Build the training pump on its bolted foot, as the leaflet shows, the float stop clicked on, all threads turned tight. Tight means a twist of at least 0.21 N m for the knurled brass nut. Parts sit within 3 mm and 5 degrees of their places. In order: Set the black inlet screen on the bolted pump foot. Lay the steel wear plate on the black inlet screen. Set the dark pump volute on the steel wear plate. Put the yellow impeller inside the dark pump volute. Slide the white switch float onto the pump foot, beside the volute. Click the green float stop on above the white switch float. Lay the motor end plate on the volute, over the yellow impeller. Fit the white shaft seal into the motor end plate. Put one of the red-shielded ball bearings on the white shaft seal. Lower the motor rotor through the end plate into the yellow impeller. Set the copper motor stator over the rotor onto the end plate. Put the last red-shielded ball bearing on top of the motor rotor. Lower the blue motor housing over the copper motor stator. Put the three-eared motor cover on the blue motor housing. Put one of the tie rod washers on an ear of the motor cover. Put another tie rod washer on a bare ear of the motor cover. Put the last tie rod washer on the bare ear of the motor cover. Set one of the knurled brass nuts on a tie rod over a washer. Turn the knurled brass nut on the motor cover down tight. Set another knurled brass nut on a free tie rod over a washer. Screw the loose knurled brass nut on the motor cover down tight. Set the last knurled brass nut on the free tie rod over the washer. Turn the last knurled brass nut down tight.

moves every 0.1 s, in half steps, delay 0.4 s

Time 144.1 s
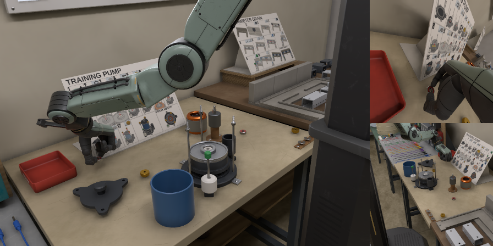C524 R422623460500600500532500595008t522536629i524574631m508553581r486550572e496537413

R516472509t501505498
R532460517
R548454526t501507497i501493497m500500499
R562452534501500498500t501508496i502492496
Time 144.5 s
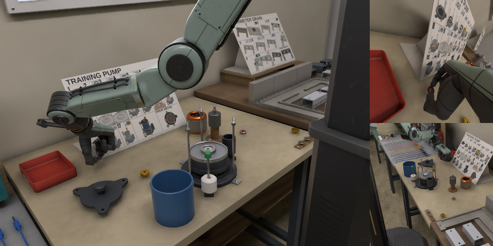C524 R423622461500600500532500595009t522536629i524574631m508553578r486551569e497538413

R570450537t501509496i502491496
R573448539t501510496i502490495
R573446539t501511495i502489494
R573444539
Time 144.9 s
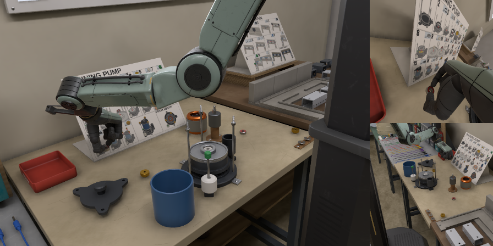C524 R432612466500600500532500595009t522536629i524574631m508554576r486552567e509544413

R573442539502500497500
R573444539
R573446539
R572444541500502497500
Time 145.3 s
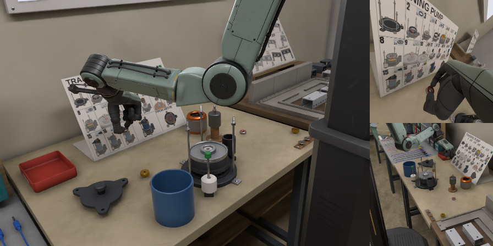C524 R448600474500600500532500595009t522536629i524574631m508554576r486552567e523549413

R570442540
R569446539502500497500
R564448535502500497500
R552458527
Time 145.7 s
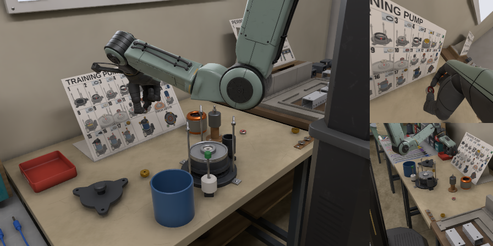C524 R464587483501600501532499595009t522536629i524574631m508554576r486552567e531551412

R536472519
R519484512
Rt501510496i501490495
Rt501506497i500493497
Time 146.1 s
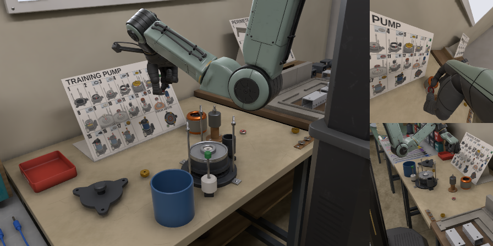C524 R478576490502600501532498595009t522536629i524574631m508554576r486552567e536552413

Rt501505498i500494498
R500500500
Ri501494497 B497500500
B489500500
